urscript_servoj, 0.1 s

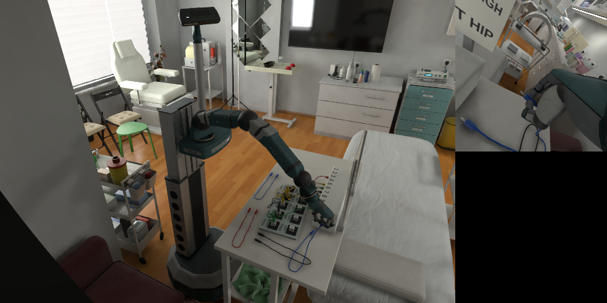R joints 14 68 59 16 0, 790 -166 981, 0 0 -100, 97 -24 0, 0, tips 18 35 105, 18 57 108, 6 43 64. Torso joints 798. Base. Camera 936 -1193 1915, -45 74 -49, 86 50 -3
servoj([0.2433, 1.1927, 1.0227, 0.2783, -0.0018])
rq_move(254)
set_thumb([0.018, 0.035, 0.105])
set_index([0.018, 0.057, 0.108])
set_middle([0.006, 0.043, 0.064])
set_torso([0.798])
set_base([0.000, 0.000, 0.0000])

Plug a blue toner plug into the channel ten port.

servoj([0.2739, 1.2877, 0.9321, 0.2754, -0.0003])
rq_move(255)
set_thumb([0.019, 0.040, 0.103])
set_index([0.019, 0.052, 0.106])
set_middle([0.006, 0.044, 0.063])
set_base([0.000, 0.000, 0.0003])
